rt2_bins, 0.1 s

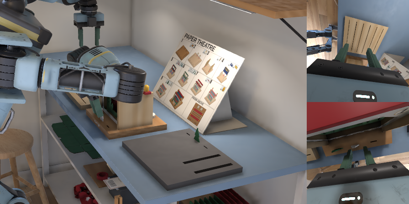R 389 -20 841, 28 1 -96, 7 -100 1, 33. L 449 302 1002, -1 0 -100, 100 6 -1, 55. Base. Camera -75 -1633 1535, 36 86 -36, 93 -37 3

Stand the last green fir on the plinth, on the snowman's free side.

0 128 111 131 128 128 128 161 128 128 128 128 128 128 129 128 128 128
